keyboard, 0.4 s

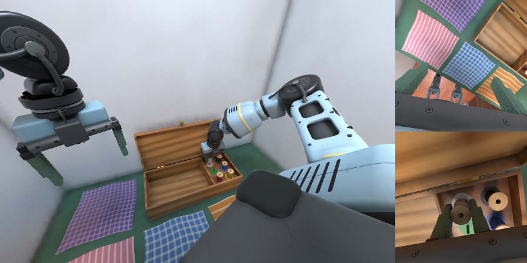R 67 515 523, -7 98 19, 94 0 35, 29. L -224 211 202, 0 100 0, 74 0 67, 110. Base. Head -42 33. Camera 617, 0 55 84, 100 0 0

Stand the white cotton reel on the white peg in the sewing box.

R> f16 x4
